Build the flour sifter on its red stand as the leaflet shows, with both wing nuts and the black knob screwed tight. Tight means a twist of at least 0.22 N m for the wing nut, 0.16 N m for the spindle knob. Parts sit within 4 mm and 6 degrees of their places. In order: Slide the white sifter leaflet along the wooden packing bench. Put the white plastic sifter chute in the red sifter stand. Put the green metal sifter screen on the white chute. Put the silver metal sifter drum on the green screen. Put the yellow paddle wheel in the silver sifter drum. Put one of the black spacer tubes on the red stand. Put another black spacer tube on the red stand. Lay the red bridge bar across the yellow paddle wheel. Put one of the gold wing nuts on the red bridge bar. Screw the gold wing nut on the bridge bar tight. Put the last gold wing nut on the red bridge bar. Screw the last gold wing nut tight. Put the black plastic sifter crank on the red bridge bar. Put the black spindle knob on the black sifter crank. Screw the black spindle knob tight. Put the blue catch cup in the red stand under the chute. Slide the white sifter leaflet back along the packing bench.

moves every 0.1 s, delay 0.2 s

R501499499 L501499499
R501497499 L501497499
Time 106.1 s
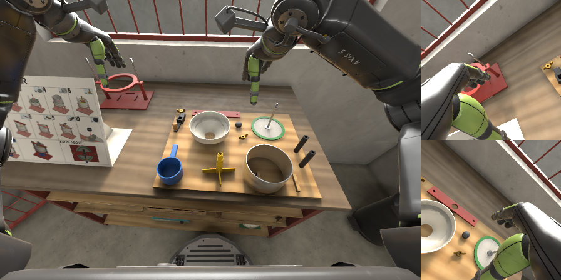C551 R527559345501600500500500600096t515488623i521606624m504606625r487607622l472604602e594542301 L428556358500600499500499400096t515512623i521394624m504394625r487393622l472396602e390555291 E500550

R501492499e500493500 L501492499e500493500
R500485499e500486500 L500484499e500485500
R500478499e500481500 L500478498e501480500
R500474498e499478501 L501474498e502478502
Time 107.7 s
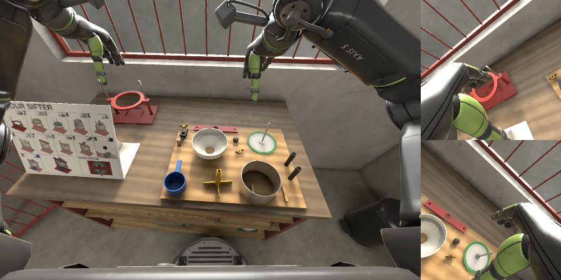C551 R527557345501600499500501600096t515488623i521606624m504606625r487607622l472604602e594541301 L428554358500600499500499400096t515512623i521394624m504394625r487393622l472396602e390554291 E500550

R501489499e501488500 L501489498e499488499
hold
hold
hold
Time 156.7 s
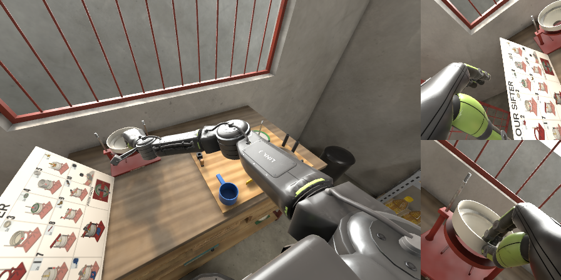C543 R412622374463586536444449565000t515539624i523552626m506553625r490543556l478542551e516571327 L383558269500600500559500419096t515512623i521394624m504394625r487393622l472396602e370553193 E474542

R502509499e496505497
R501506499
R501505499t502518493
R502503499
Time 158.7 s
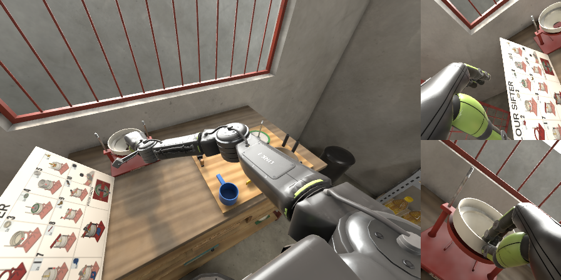C543 R413624373463586536444449565000t515539624i523552626m506553625r490543556l478542551e517573326 L383558269500600500559501419096t515512623i521394624m504394625r487393622l472396602e370553193 E474542

hold
R501498500
hold
hold
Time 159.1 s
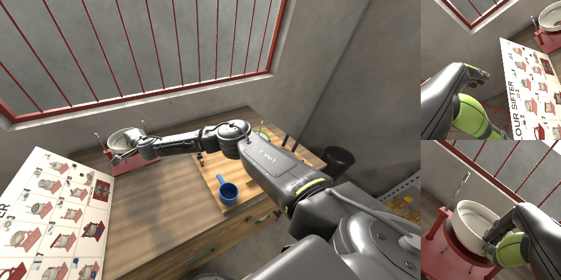C543 R413622374463586536445449565000t515539624i523552626m506553625r490543556l478542551e517571327 L383558269500600501559501419096t515512623i521394624m504394625r487393622l472396602e370553193 E474542

hold
R501500500
R501502501
R500504502500500501500t501518493
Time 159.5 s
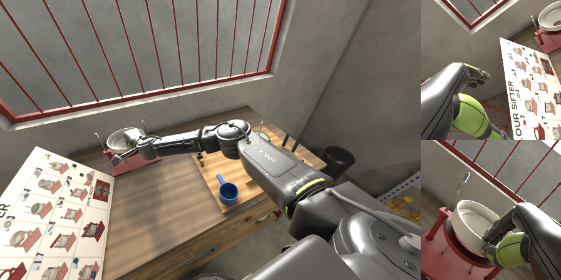C543 R413622374463586536444449565000t515539624i523552626m506553625r490543556l478542551e517571327 L383558269500600500559501419096t515512623i521394624m504394625r487393622l472396602e370553193 E474542

R500505502
R500506501
R501506500
R501505499
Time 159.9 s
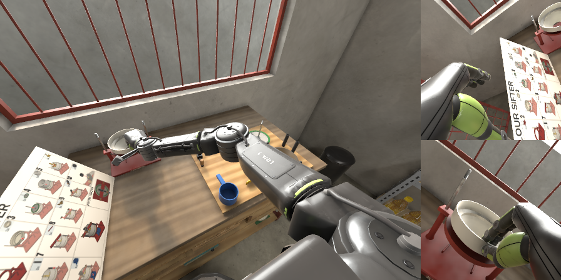C543 R412624375462586535445448565000t515539624i523552626m506553625r490543556l478542551e516573326 L383558269500600500559501419096t515512623i521394624m504394625r487393622l472396602e370553193 E474542

R502502499
R502500499
hold
R501499499
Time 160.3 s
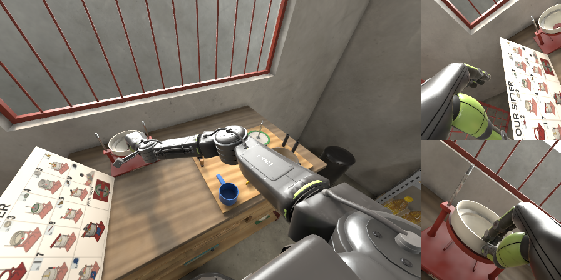C543 R412627375462586535445448565000t515539624i523552626m506553625r490543556l478542551e516575325 L383558269500600500559501419096t515512623i521394624m504394625r487393622l472396602e370553193 E474542

hold
R501499499t501514495i498490496m500492496
R502499499500500500500t500505499i500496499m500497499
Rt500499500i500501500m500501500
Rt500497500i500503500m499503500
Rt500495500i500507501m499505500
Rt500489500i501514499m500511500r500498503l500498503
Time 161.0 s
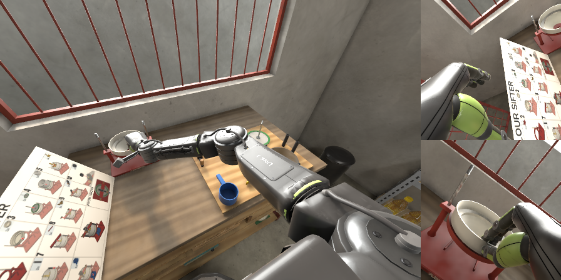C543 R412627375462586535445449566001t515538624i523553627m506554626r490543556l478542551e516575325 L383558269500600501559501419096t515512623i521394624m504394625r487393622l472396602e370553193 E474542

Rt500490500i501516499m501508500r500497504l500499503
R501498500t500496500r500498507l500499504
Ri500501499e498496499
Rr500500504
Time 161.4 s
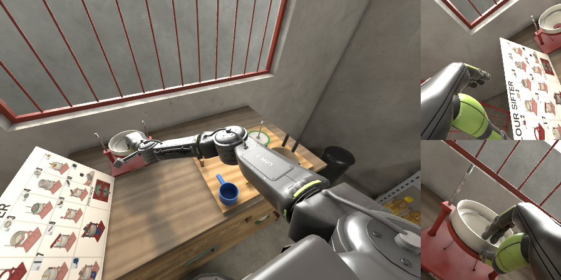C543 R412627375462586535445449566022t515528624i524566626m506564626r490540560l478541554e516575325 L383558269500600500559501419096t515512623i521394624m504394625r487393622l472396602e370553193 E474542

R501497499l501498503
R502493499r500500502
R502488499l501499503
R502482500
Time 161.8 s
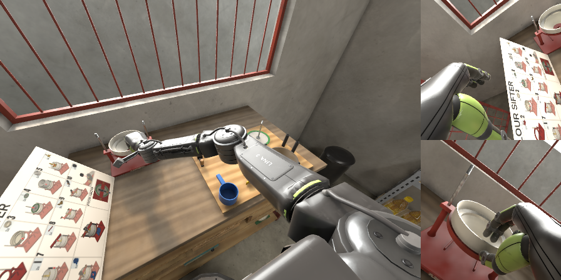C543 R412627375462586535445449566021t515529624i524565625m506564626r490540565l478539557e515574326 L383558269500600501559501419096t515512623i521394624m504394625r487393622l472396602e370553193 E474542

R502479500
R502484500
hold
hold
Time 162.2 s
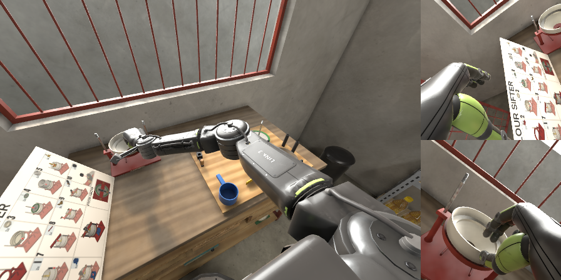C543 R412619375462585536445448565021t515529624i524565625m506564626r490540566l479539559e517570327 L383558269500600500559501419096t515512623i521394624m504394625r487393622l472396602e370553193 E474542

hold
R510499502499502501500t500498500i500502500m500502500
R520499506498503502500e516500506
R532499510497505503500i500501500e526500509
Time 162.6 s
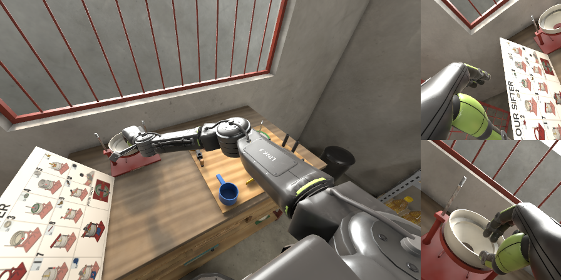C543 R413619375462586535446449566021t515529624i524565625m506565626r490540566l479539559e518570328 L383558269500600500559500419096t515512623i521394624m504394625r487393622l472396602e370553193 E474542

R539499513496507504500e532500509
R543499514496508505500e535502508
R543500514496508504500e536502506
R543501514495508504500e533501505
